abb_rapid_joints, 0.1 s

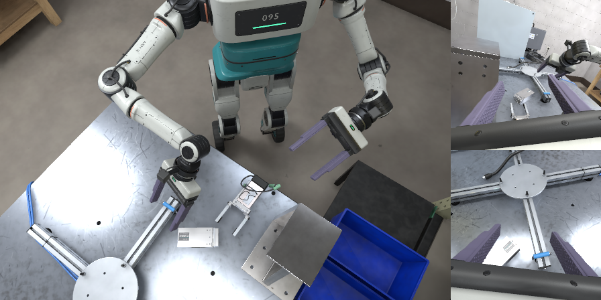R joints 81 48 -83 93 -137 94 106, 605 -399 193, 42 -52 -75, -86 -49 -14, 102. L joints 34 27 -22 107 -99 52 -6, 557 20 313, 45 -88 -16, -78 -48 40, 90. Torso joints 392. Camera 797 -206 1085, -37 2 -93, 16 99 -4
T_ROB_R: MoveAbsJ [81.4,48.4,-83.4,92.8,-137.2,93.8,105.7], vmax, fine, tool0;
T_ROB_R: g_MoveTo 102.3;
T_ROB_L: MoveAbsJ [33.7,27.2,-22.2,107.1,-99.4,51.7,-6.2], vmax, fine, tool0;
T_ROB_L: g_MoveTo 89.5;
Set_torso [392.1];

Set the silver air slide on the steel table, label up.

T_ROB_R: MoveAbsJ [80.0,44.4,-80.4,85.1,-132.5,92.6,108.4], vmax, fine, tool0;
T_ROB_R: g_MoveTo 104.1;
T_ROB_L: MoveAbsJ [31.2,24.7,-24.8,109.4,-103.9,50.5,4.2], vmax, fine, tool0;
